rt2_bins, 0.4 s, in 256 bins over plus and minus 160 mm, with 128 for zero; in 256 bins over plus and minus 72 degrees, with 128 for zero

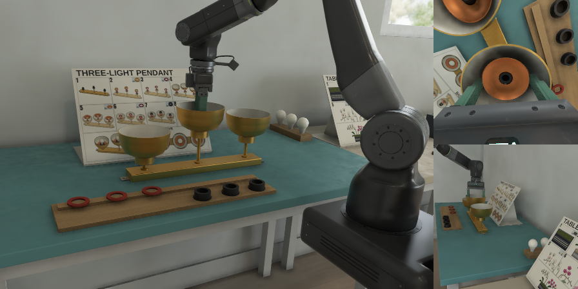R 546 203 170, 0 0 -100, -94 34 0, 90. Base. Camera -441 705 416, 83 -47 -29, -48 -88 6

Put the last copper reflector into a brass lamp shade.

0 128 128 125 128 128 128 11 128 128 128
